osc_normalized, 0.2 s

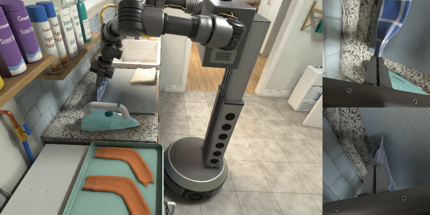R 674 -33 158, 36 19 -91, -93 -2 -37, 2. L 662 190 156, 37 2 -93, -93 -5 -37, 2. Base. Camera 300 1041 681, 2 -80 -61, -100 -6 5

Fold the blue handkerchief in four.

[-0.155, -0.002, -0.157, 0.004, -0.018, -0.002, 0.99, -0.156, -0.009, -0.155, -0.003, -0.020, 0.000, 1.00, 0.000, 0.000, 0.000]
